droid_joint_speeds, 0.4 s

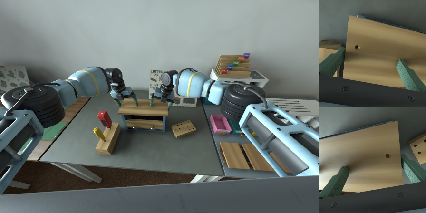R joints 97 8 -96 50 100 -71 47, 595 -31 956, 3 25 -97, -11 -96 -25, 101. L joints 100 17 -104 44 -70 75 -162, 619 169 957, -2 -18 -98, -11 -98 19, 103. Torso joints 497. Base. Head -3 45. Camera 114 -5 1426, 72 -4 -70, -5 -100 0

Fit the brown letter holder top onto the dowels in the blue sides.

[0.06, 0.20, 0.05, 0.33, -0.01, 0.05, 0.12, 0.09, 0.10, 0.18, 0.02, 0.27, -0.01, -0.03, 0.09, 0.09, 0.000, 0.000, 0.000, 0.000, 0.00, 0.00]
